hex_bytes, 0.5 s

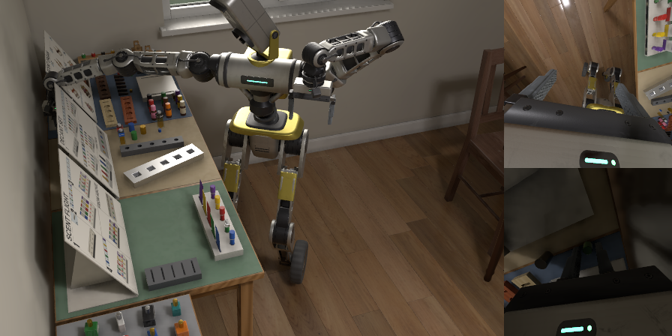R -751 1180 1845, 1 100 -4, -99 0 -15, 28. L 185 879 1445, 0 100 0, -97 0 23, 110. Base. Camera 2015, 0 60 80, 100 0 0

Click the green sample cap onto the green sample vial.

7FB7FC88B800800800BFC800800800800800800000800800800
